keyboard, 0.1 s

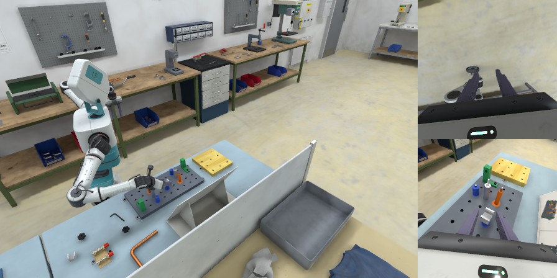R -289 1064 1096, 36 65 67, 88 0 -48, 51. L -809 964 1807, 0 100 0, 82 0 58, 50. Base. Camera 1147, -1 56 83, 100 2 0

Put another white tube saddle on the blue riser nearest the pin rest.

R> d1 r11 s10 i1 e2 l1
